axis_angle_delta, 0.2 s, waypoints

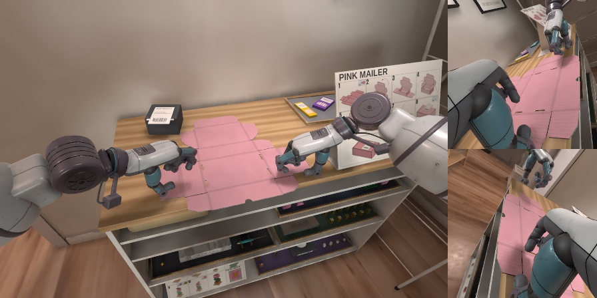R 676 -212 30, 0 17 -98, 0 98 17, 28, tips 24 24 133, 25 92 135, 9 54 93. L 623 116 69, 22 -30 -93, -66 65 -37, 28, tips 24 -25 133, 25 -92 135, 9 -54 93. Base. Head 0 41. Camera 228 0 513, 76 0 -65, 0 -100 0

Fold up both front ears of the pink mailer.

right position: 0.0 0.0 0.0; rotation: -0.63 0.14 -0.76 0.1; thumb: 0.1 0.0 0.0; index: 0.0 0.0 0.0; middle: 0.0 0.0 -0.1
left position: -2.3 -2.0 -3.6; rotation: 0.61 0.23 -0.76 17.9; gripper: 2.8; thumb: 0.0 0.0 0.0; index: 0.0 0.0 0.0; middle: 0.0 0.0 0.0
base: 0.0 0.0 0.0
head: 0.6 -0.1
